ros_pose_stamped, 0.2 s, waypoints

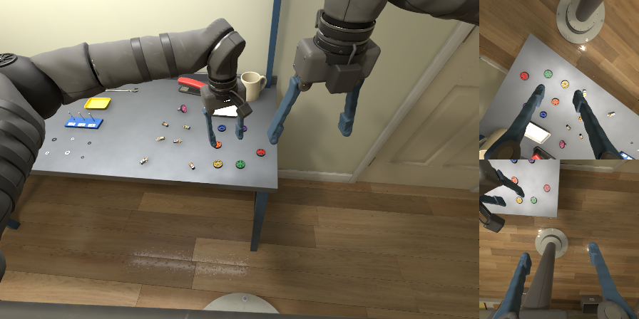R 400 -115 316, 0 0 -100, 18 -98 0, 124. L 537 58 149, -1 0 -100, -40 91 1, 62. Camera 95 3 619, 61 2 -79, 4 -100 0
right_pose: {position: {x: 0.3996, y: -0.1150, z: 0.3157}, orientation: {x: 0.996, y: 0.091, z: 0.000, w: 0.000}}
right_gripper: {position: 0.1240}
left_pose: {position: {x: 0.5367, y: 0.0581, z: 0.1492}, orientation: {x: 0.207, y: -0.978, z: -0.003, w: 0.007}}
left_gripper: {position: 0.0625}

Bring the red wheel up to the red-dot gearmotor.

right_pose: {position: {x: 0.3995, y: -0.1151, z: 0.3156}, orientation: {x: 0.996, y: 0.091, z: 0.000, w: -0.001}}
left_pose: {position: {x: 0.5696, y: 0.0023, z: 0.1152}, orientation: {x: 0.241, y: -0.971, z: -0.001, w: -0.002}}
